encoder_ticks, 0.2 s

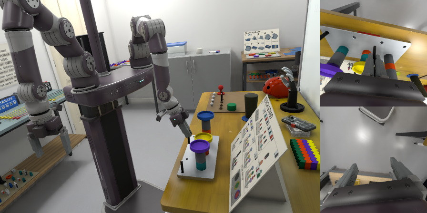R joints 66 29 11 132 -1 8 -13, 174 -445 982, 0 -1 -100, 78 62 0, 94. L joints -31 44 42 93 55 -22 -3, 409 58 845, 37 14 -92, -35 94 1, 9. Torso joints 806. Base. Camera 917 -703 1364, -61 70 -37, 78 61 -13
2798,2374,2173,3553,2035,2134,1897,94,1693,2545,2530,3102,2670,1793,2010,9,806,0,0,2048

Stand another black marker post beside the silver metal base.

2798,2374,2173,3553,2037,2135,1895,94,1641,2639,2388,3092,2841,1819,1880,0,806,0,0,2048
